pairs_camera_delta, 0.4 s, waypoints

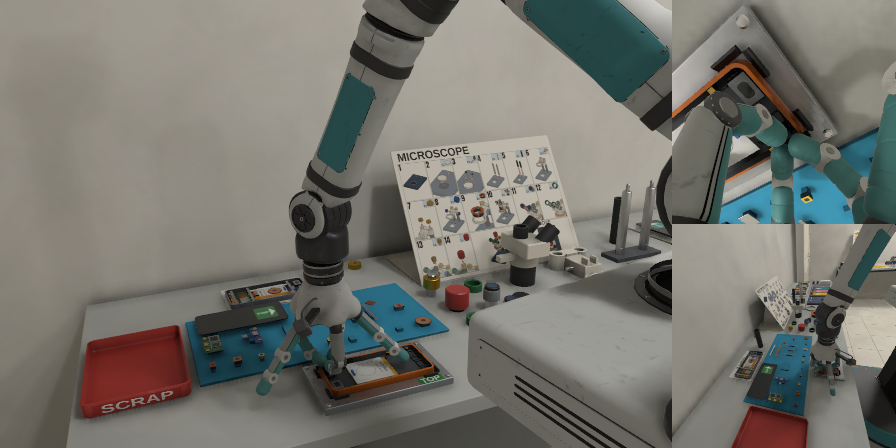R -12 221 875, 4 95 31, -33 -28 90, 6, tips 0 -10 133, 110 -36 132, 8 8 133, -8 9 133, -110 -36 132. Base. Camera 501, -4 -95 -31

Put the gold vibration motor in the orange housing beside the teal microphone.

position x=+0 y=+0 z=+0 grip=+7 thumb thumb_x=+0 thumb_y=-4 thumb_z=+0 index index_x=+1 index_y=+0 index_z=-1 middle middle_x=+2 middle_y=+3 middle_z=+0 ring ring_x=-1 ring_y=+2 ring_z=+0 little little_x=-1 little_y=+0 little_z=-1
